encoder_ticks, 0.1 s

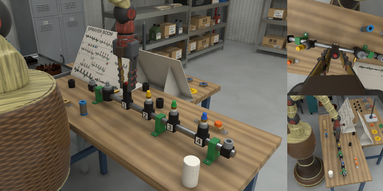R joints -5 7 43 105 0 25 158, 472 42 142, 0 0 -100, -45 89 0, 32. Torso joints 313. Base. Camera -4 -799 558, 50 75 -43, 83 -55 0
1989,2125,2541,3238,2053,2334,3849,32,313,0,0,2048

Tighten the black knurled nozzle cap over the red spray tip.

1987,2127,2539,3236,2042,2340,3946,42,313,0,0,2048
